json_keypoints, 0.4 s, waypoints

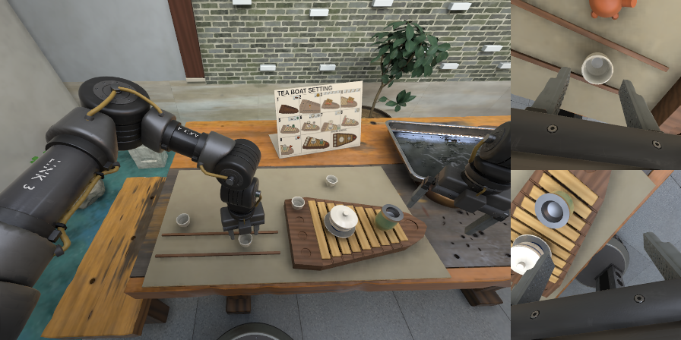R 400 -431 231, 0 0 -100, -59 -81 0, 110. L 417 43 82, 0 0 -100, 23 -97 0, 60. Base. Head 1 46. Camera 130 2 657, 69 2 -72, 3 -100 0
{"right": {"points": [400.3, -430.7, 351.0, 437.8, -378.1, 230.9, 361.9, -483.0, 231.0]}, "left": {"points": [416.9, 43.5, 202.5, 426.1, 4.2, 82.6, 407.8, 82.3, 82.4]}, "base": [0.0, 0.0, 0.000], "head": [0.026, 0.808]}

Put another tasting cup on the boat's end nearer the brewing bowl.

{"right": {"points": [400.4, -430.6, 350.9, 437.9, -378.1, 230.8, 362.0, -483.0, 231.0]}, "left": {"points": [417.4, 40.8, 157.3, 426.5, 1.4, 37.4, 408.2, 79.5, 37.2]}, "head": [0.025, 0.808]}
